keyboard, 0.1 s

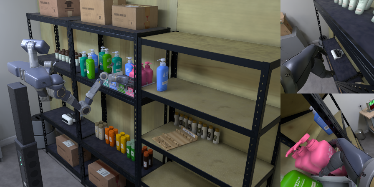R -42 700 2086, 80 21 56, 57 0 -82, 96, tips 11 -13 122, 22 112 122, 4 114 124, -14 113 119, -29 106 101. L -818 890 2664, 45 85 27, 66 -11 -74, 42, tips 15 -7 125, 15 -86 125, 6 -43 74, -10 -40 66, -21 -40 60. Base. Camera 1139, 0 37 93, 100 0 0

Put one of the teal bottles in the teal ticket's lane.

R> a1 s1
